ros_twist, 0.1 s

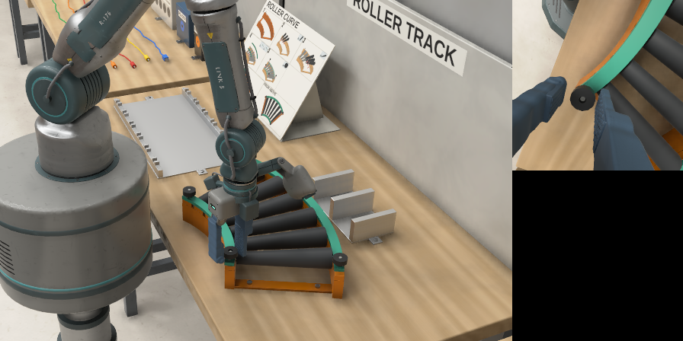R 200 -334 936, -1 1 -100, 100 -9 -1, 41. Base. Camera -534 -1235 1838, 56 65 -52, 77 -64 3

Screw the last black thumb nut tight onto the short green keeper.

twist: {linear: {x: -0.010, y: 0.034, z: 0.004}, angular: {x: 0.00, y: -0.02, z: 2.17}}
gripper: {position: 0.041}
cmd_vel: {linear: {x: 0.000, y: 0.000}, angular: {z: 0.00}}
